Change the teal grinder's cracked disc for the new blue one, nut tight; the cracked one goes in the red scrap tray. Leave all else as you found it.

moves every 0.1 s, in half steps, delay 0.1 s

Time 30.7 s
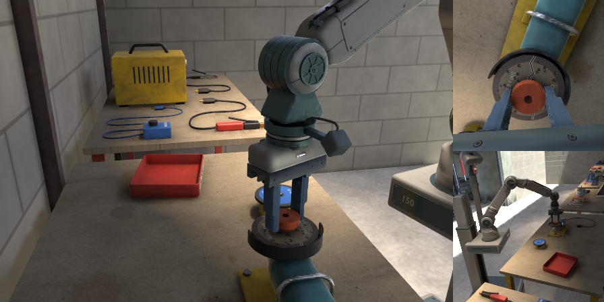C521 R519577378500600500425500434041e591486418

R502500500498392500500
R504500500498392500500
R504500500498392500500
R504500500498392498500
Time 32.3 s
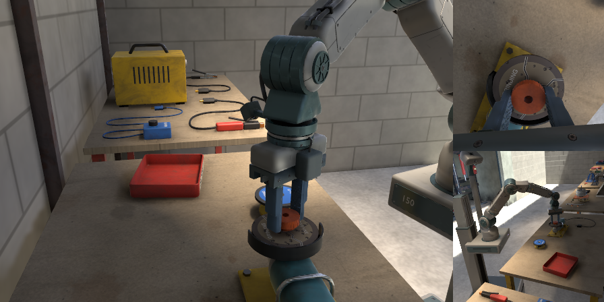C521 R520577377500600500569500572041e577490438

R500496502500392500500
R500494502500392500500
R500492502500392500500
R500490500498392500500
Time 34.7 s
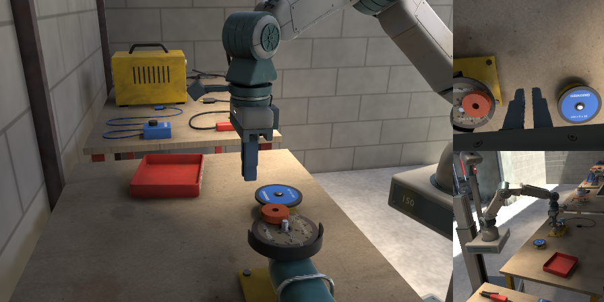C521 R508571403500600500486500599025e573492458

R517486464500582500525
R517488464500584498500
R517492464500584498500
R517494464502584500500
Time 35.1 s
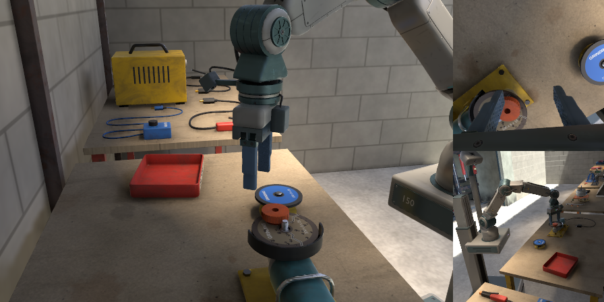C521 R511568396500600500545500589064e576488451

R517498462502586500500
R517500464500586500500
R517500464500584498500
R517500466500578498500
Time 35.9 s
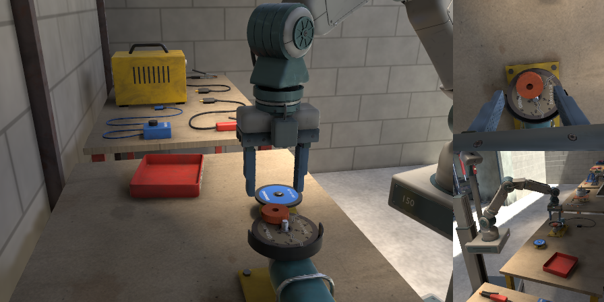C521 R516568384500600500599500516064e581486438

R502520498
R504540496500500500500
R502544498
R502536500
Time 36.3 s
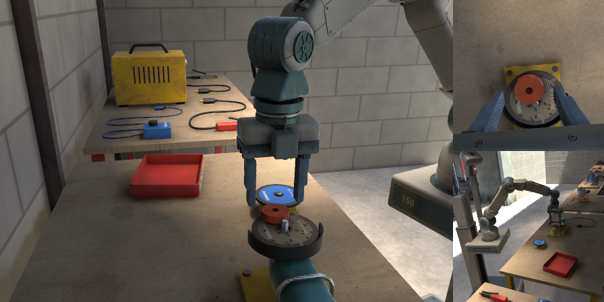C521 R516573384500600500599500516064e580487438

R500526500
R500518500
R500508500
hold
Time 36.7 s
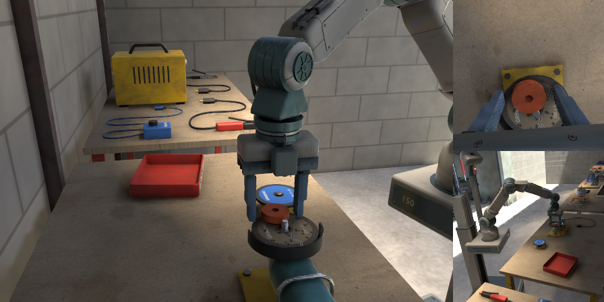C521 R517578384500600500599500516064e579488437

hold
R500500500500500500460
R500500500500500500460
R500500500500500500460
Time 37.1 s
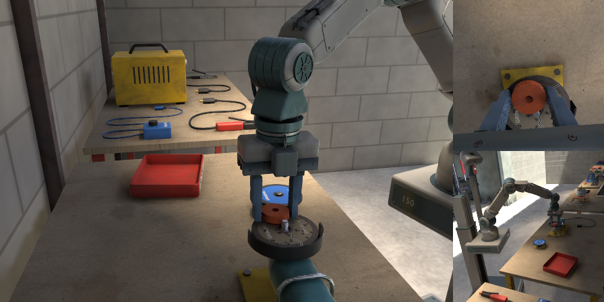C521 R516578384500600500599500516041e578488437

R500500500500500500490
R500490500500500500490
R500470500500500500490
R500466502
R500482502
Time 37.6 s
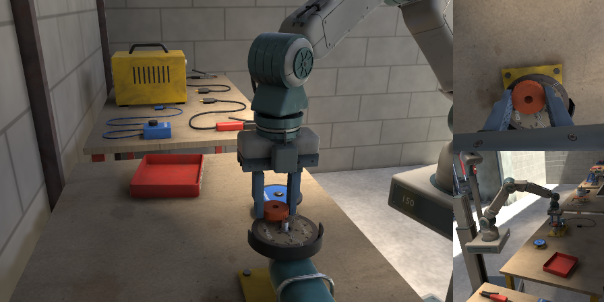C521 R516575384500600500599500516041e579488438

hold
hold
hold
hold
hold
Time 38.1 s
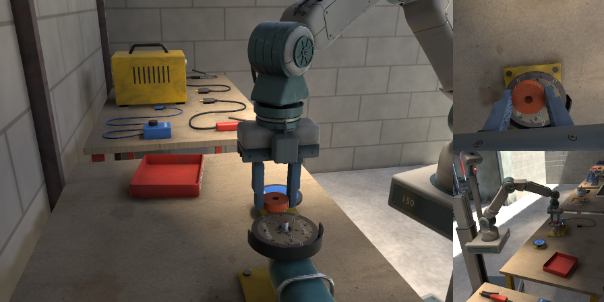C521 R516573384500600500599500516041e580487438

R487498530
R472498561e493500536
R460500587
R456506595
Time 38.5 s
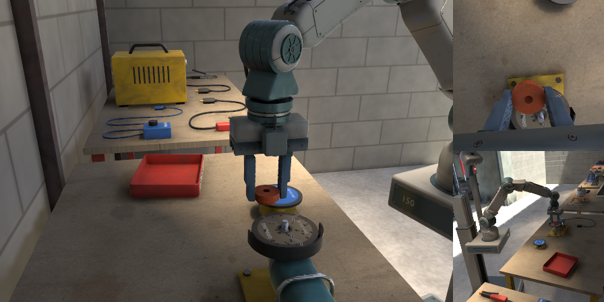C521 R513573392500600500599500516041e579487441

R458528589
R464552575
R479574545
R492582518
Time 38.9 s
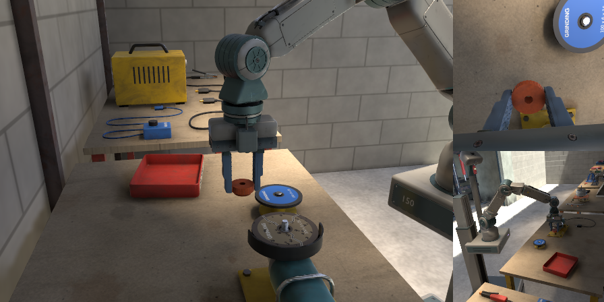C521 R504581410500600500599500516041e576489450

R498580504
R500570500
R500556500
R500544500
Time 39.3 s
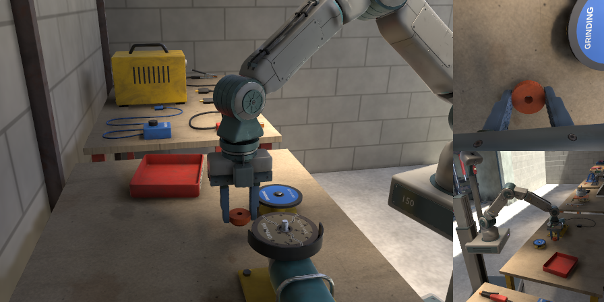C521 R504598412500600500599500516041e570495450

R500532500
R502522500
hold
R500502500
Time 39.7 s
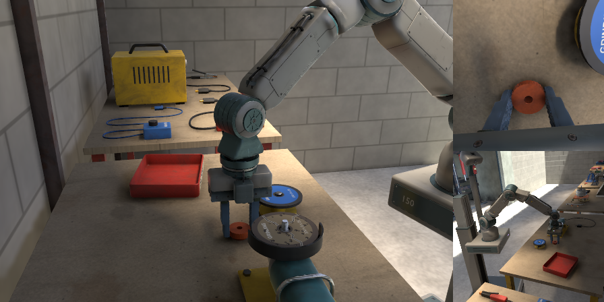C521 R504604412500600500599500516041e567498449

hold
hold
R500502500500500500523
hold
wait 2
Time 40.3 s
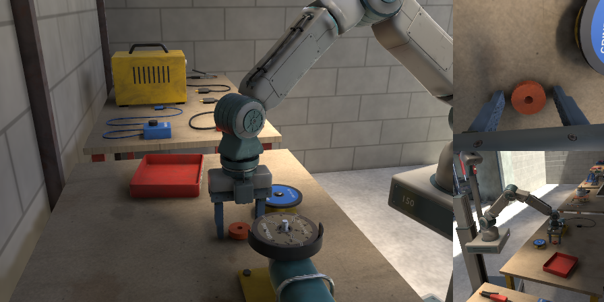C521 R504604411500600500599500516064e567498449

R500484500
R500454500
R500422500500500500540
R500400500500500500540
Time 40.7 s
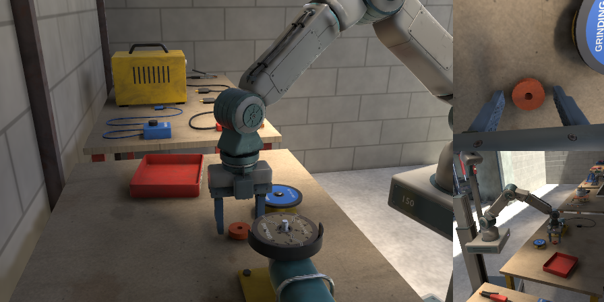C521 R504600411500600500599500516064e569496449

R504396492500500500538
R510398482
R521418459
R534448431
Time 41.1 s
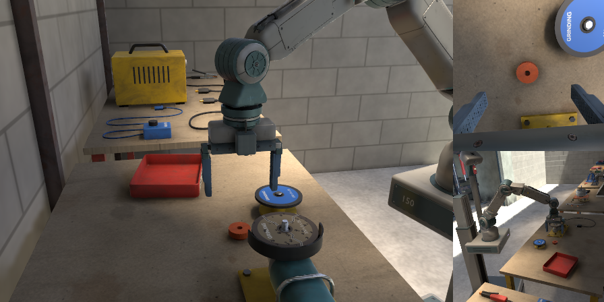C521 R505578410500600500599500516110e577488450

R544476411
R548492403
R544498411
R538502425
